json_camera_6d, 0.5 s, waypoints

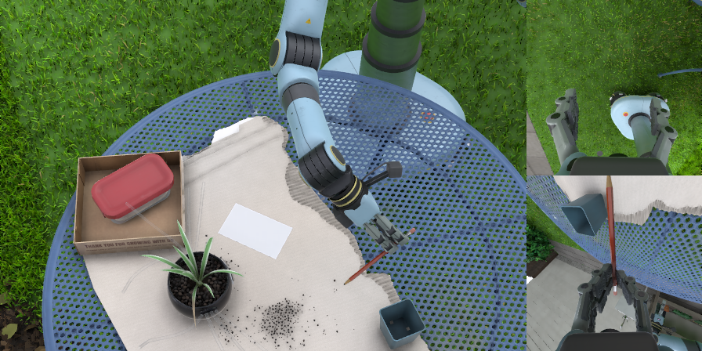R 252 125 1469, 65 61 45, -15 -48 86, 7. L 761 -115 1808, 1 52 85, -93 32 -18, 104. Camera 2207, -1 -52 -85
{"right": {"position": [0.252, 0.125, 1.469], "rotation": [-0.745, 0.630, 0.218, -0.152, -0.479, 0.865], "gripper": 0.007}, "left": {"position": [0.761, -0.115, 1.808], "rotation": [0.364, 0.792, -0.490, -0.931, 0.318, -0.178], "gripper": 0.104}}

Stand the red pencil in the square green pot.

{"right": {"position": [0.304, 0.164, 1.384], "rotation": [-0.523, 0.610, 0.595, 0.426, -0.418, 0.802], "gripper": 0.000}, "left": {"position": [0.761, -0.115, 1.808], "rotation": [0.364, 0.792, -0.490, -0.931, 0.318, -0.178], "gripper": 0.104}}
